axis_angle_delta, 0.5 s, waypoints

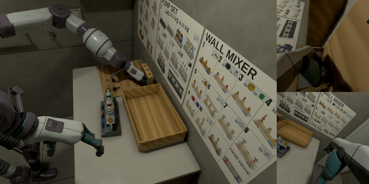R 613 -354 1210, 1 0 -100, 100 0 1, 119, tips 21 -14 152, 30 130 154, 6 130 154. L 939 333 908, 57 44 -70, -61 79 0, 21, tips 22 -30 153, 22 -88 154, 8 -55 93. Camera 765 -637 1711, 10 72 -69, 99 -11 2

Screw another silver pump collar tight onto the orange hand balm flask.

right position: 0.0 0.0 0.0; thumb: 0.0 0.0 0.0; index: 0.0 0.0 0.0; middle: 0.0 0.0 0.0
left position: 0.0 0.0 0.0; rotation: 0.13 -0.96 -0.26 0.1; gripper: 1.4; thumb: -0.1 -0.6 0.0; index: 0.0 0.5 0.0; middle: 0.0 0.0 0.0
